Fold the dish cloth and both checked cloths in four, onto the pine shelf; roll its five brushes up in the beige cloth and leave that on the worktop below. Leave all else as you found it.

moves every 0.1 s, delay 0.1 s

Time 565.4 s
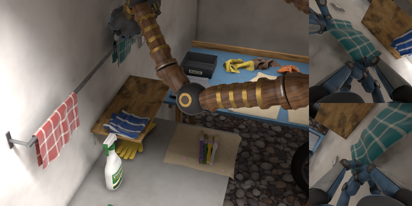C536 R478682661454586521418450528000t500496675i474500610m500515680r517500641e610637676 L464683618470579553582550472000t500501672i473500610m500483680r514500640e533686509

R502491498 L502492497
R502493498r507500489 L502494498
R502495498 L502495498
hold
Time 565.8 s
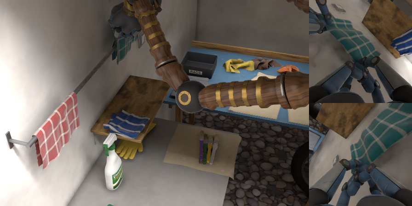C536 R478679660454586521418450528000t500496675i474500610m500515680r517500641e610634676 L464680618470579553582550472000t500501673i473500610m500483680r514500640e532685509

L502499498
Rr507500489
hold
hold
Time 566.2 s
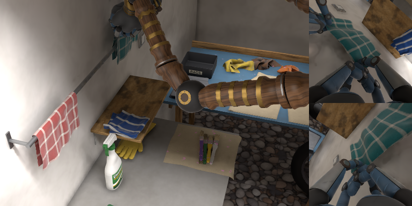C536 R479679660454586521418450528000t500496675i474500610m500515680r517500641e610634676 L464679618470579553582550472000t500501673i473500610m500483680r514500640e532685509

hold
hold
hold
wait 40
R503491497 L502492498501498499500
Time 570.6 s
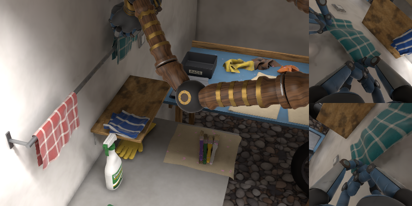C536 R479679660454586521418450528000t500496675i474500610m500515680r517500641e610634676 L464679618470579553582550472000t500501673i473500610m500483680r514500640e532685509

R506484496501500501500 L504484497502497499500
R507480496 L506480496502497499500
R507480496501499501500 L507479496502496499500
R507479496501499501500e500491499 L506479497503496499500
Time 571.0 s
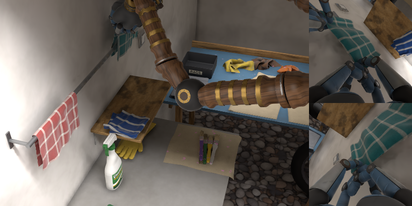C536 R480674660453586522419449527000t500496675i474500610m500515680r517500641e611632677 L465674617469579554584549476000t500501673i473500610m500483680r514500640e532683510

R507478496501499502500e502491500 L506479497503496499500
R508479496e502492500 L508479496502495499500
R508480496501500501500e503492500 L509480496502495498500
R508481496501499502500 L510483496503495498500
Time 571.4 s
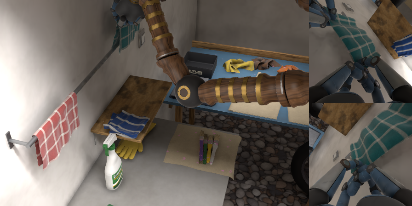C536 R483665659451584522419447525000t500496675i474500610m500515680r517500641e614628678 L468665617467577555586549484000t500501672i473500610m500483680r514500640e532680511

R509484495501499502500 L510485495503495498500
R509489495501499502500 L511489495503494498500
R509493495502498501500 L513492495504494498500
R510497496503496500500 L515497496503494498500
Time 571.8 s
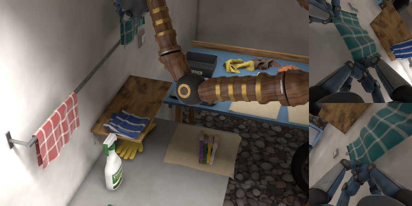C536 R486658658448582523421444523000t500496675i474500610m500515680r517500641e617625679 L472659616465576555588546493000t500501672i473500610m500483680r514500640e532680513

R511500496503494498500 L518501495502494498500
R512502497503492497500 L522503495502493498500e505511500
R513504497503491497500 L524504495503493497500
R513505497503492498500e509501504 L526506495502493497500
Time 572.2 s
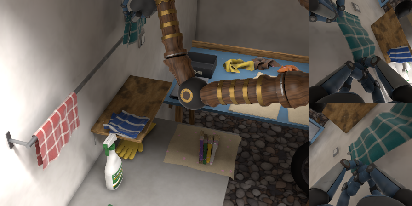C536 R491658657448583522418445513000t500496675i474500610m500515680r517500641e621625681 L479659614461574555590544504000t500501672i473500610m500483680r514500640e535685513

R513507498503492498500e509502504 L529507496502493497500
R513508499504491497500 L530509496502493496500
R512510499504491496500 L530510497502493496500
R510511499504491497500 L527511498503492497500
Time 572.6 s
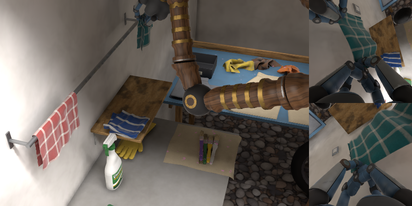C536 R496662657448583520415447499000t500496675i474500610m500515680r517500641e627625683 L491662613459574553591539516000t500501672i473500610m500483680r514500640e539693514

R508511500504491497500 L525512499503492497500
R505511499504490497500 L522512501503492496500
R502511499504490497500 L519512502503492497500
R501512500504491497500 L517513502503492497500
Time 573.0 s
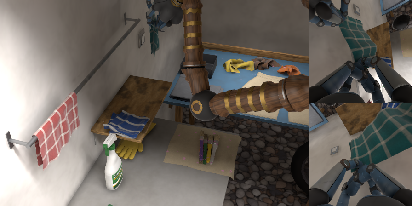C536 R499667657450585517414452484000t500496675i474500610m500515680r517500641e629628684 L502668613457574552590533529000t500501672i473500610m500483680r514500640e545700517

R500514500505491497500 L517514503503492497500
R500516500505491497500e498505500 L517517504503492497500
R500517500505491498500 L518517505504493497500
R499518500505490498500 L518519505504493498500
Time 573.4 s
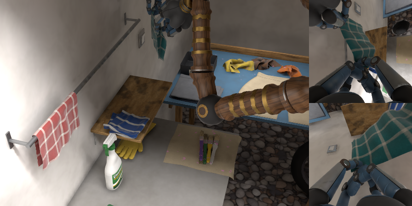C536 R499674658451586516415458468000t500496675i474500610m500515680r517500641e629630684 L509675615454573550587527541000t500501672i473500610m500483680r514500640e552707518

R499520500505490497500 L517520506504492498500e513514500
R498520500505491497500 L516521508504492497500
R498521500505491498500 L514521507504492497500
R498521500505491498500e496507499 L514522508504493498500
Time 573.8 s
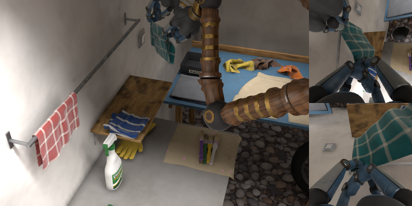C536 R498682659452587515419464454000t500496675i474500610m500515680r517500641e629634685 L516682618451572549583521552000t500501672i473500610m500483680r514500640e559714519

R498522500505491497500 L515522509504493498500
R497521500505490498500 L513522509504493498500
R497522500505490498500 L512522509504493497500
R497521500505491498500 L510522509504493497500
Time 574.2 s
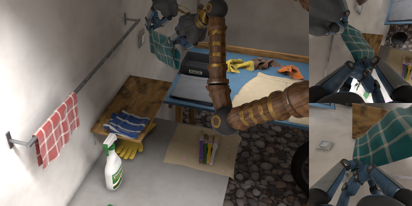C536 R496694660454587515426471439000t500496675i474500610m500515680r517500641e628637684 L522694623448571547577514563000t500501672i473500610m500483680r514500640e566720519

R497521500505492498500 L509522509503493498500
R497521500505492498500e491508497 L508521510503493498500
R497520499504492498500e491506497 L508521510504493498500
R497519499504492498500e492505498 L507520510504493498500
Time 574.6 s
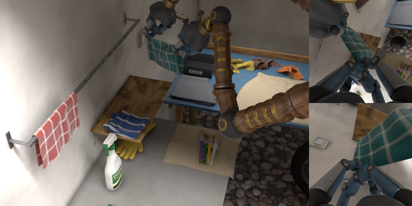C536 R495704661455588515435479427000t500496675i474500610m500515680r517500641e625641684 L526704628447572545569507572000t500501672i473500610m500483680r514500640e573724519

R497519499505492498500e492509497 L506520510503494498500e505503503
R497518500505493498500e492509496 L504518511503495499500e506503502
R496518500504493498500 L503518510504495499500e508503502
R496518499504493498500 L504518510504494499500e507502503
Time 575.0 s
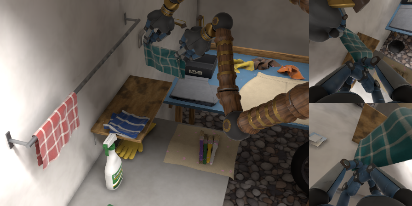C536 R493713661456589516443486419000t500496675i474500610m500515680r517500641e623643683 L528714634444571543562501578000t500501672i473500610m500483680r514500640e577726520

R496517499504494499500 L504518511503495499500
R495516500504494499500 L503518510503495499500
R496516500504494499500 L502516510503495499500
R496516499503495499500 L502516510503496499500
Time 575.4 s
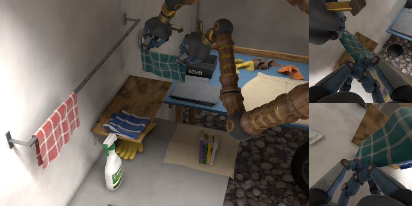C536 R490721662457589516452493413000t500496675i474500610m500515680r517500641e620646681 L529722639442570541555496583000t500501672i473500610m500483680r514500640e580727521

R496515499503495499500 L501515509503496499500
R496514499503495499500 L501514509503496499500
R496513499503495499500e490504495 L501513508503497499500
R496512500503496499500 L501512508502497499500
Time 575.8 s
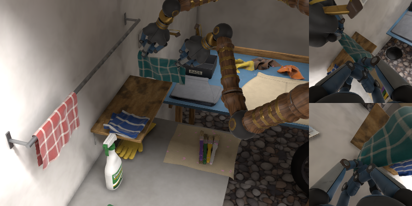C536 R488729663458589517459498409000t500496675i474500610m500515680r517500641e617650680 L529729644441570540549492587000t500501672i473500610m500483680r514500640e583727523

R497511499503496499500 L501512507502497499500
R497510498503496499500 L501510507502497499500
R497509499502497500500 L501509505502498499500
R499505499501498500500 L500504502501499500500
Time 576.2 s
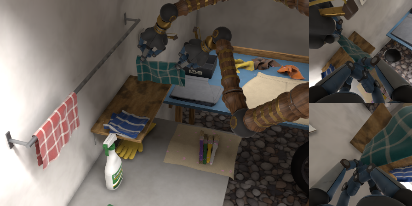C536 R486735663458589518465502406000t500496675i474500610m500515680r517500641e614651678 L529735648440570539544489589000t500501672i473500610m500483680r514500640e584727525

hold
hold
L502499498
hold
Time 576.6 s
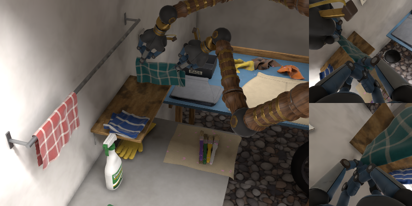C536 R485736663458589518467503406000t500496675i474500610m500515680r517500641e614652678 L528737649440570539544488589000t500501672i473500610m500483680r514500640e584726525

hold
hold
hold
hold
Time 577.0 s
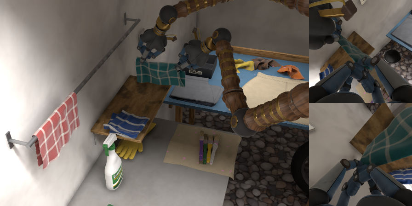C536 R485736663458589518467503406000t500496675i474500610m500515680r517500641e614652678 L529737649440570539544488589000t500501672i473500610m500483680r514500640e584726525

R499500496 L499500496
R496502494 L496502494501500500500
R495503493 L494504493
R494503493501501500500 L494504493
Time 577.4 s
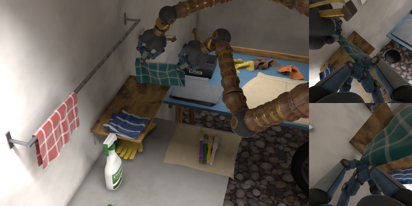C536 R484737663458589518467503406000t500496675i474500610m500515680r517500641e613652677 L528737649440570539544487589000t500501672i473500610m500483680r514500640e584727524

R494504492 L494504492
R494504491 L494504491
R494504490501500500500 L494504491
R493505490 L494505490501501500500
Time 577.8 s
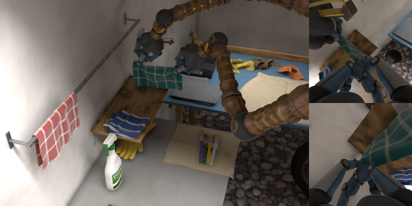C536 R481739660459589519466504406000t500496675i474500610m500515680r517500641e609654675 L524740646440570540544487589000t500501672i473500610m500483680r514500640e584729522

R493506489 L493506489
R493506488e486503491 L492506488
R492506487501500500500e486503490 L493505487
R492505487501501500500 L493506486501501500500
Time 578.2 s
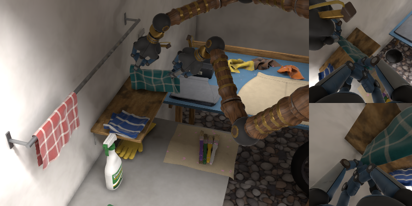C536 R478743656459589519466504406000t500496675i474500610m500515680r517500641e604655672 L521743642440569541545486588000t500501672i473500610m500483680r514500640e584732518

R493506484501501500500 L492507486
R493506485502501500500 L492507485501501499500
R493506484 L493506484
R494506483501500500500 L493507483501501500500e498505487
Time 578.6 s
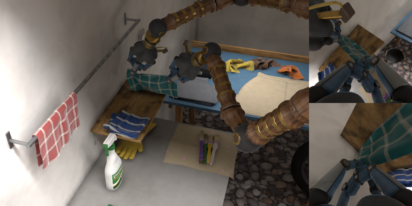C536 R474746650459589521465506407000t500496675i474500610m500515680r517500641e599657668 L517746636442569542546485588000t500501673i473500610m500483680r514500640e585735512

R495507483501500500500 L495508483
R495508483502501499500 L495507483501501500500
R496508482 L495508483
R496508482501501499500e486505486 L495508483501500500500
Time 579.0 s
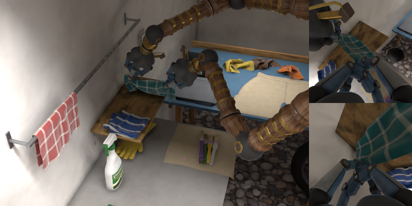C536 R471749644460589523464508407000t500496675i474500610m500515680r517500641e593660663 L514749630442569544547484587000t500501673i473500610m500483680r514500640e586738506

R496508483e485502486 L496510483501500500500
R496508483502501500500e485505485 L496509483501501500500
R496508483502501499500 L496509483
R496509484 L495509484501501500500
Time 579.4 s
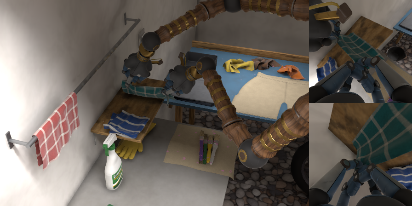C536 R469753637461589525463510407000t500496675i474500610m500515680r517500641e588661658 L512754624443569545547483586000t500501673i473500610m500483680r514500640e589742500

R496509484501500499500 L497510485
R497509485502500499500 L497509485
R497509485 L497510485
R497509486501501500500 L497509486501500500500
